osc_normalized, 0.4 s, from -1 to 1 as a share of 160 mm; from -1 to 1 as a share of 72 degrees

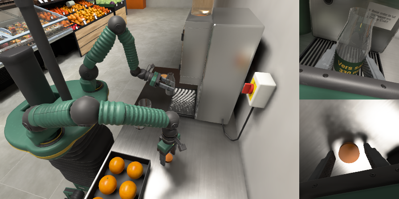R 589 -90 13, 0 0 -100, -47 -88 0, 69. L 538 363 123, 94 2 -34, 2 -100 0, 54. Base. Camera 640 -545 747, -21 75 -63, 97 25 -3

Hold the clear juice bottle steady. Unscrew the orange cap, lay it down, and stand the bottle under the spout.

[0.001, 0.003, 0.035, 0.000, 0.000, 0.000, -0.25, 0.431, 0.011, -0.167, 0.000, 0.000, 0.000, 0.11, 0.000, 0.000, 0.000]
